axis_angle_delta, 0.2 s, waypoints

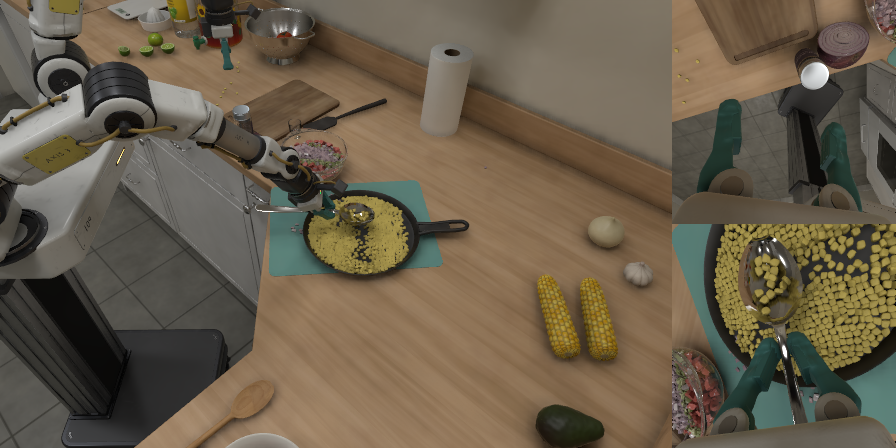R 597 41 78, 48 20 -85, -5 -96 -26, 7. L 346 414 250, 0 0 -100, 21 -98 0, 72. Camera 601 -722 824, 1 69 -72, 100 -1 0

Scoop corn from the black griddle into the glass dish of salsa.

right position: 0.1 1.2 0.2; rotation: 0.94 0.24 -0.25 10.1; gripper: 0.0
left position: 0.0 -0.1 0.0; rotation: -0.83 -0.11 -0.55 0.2
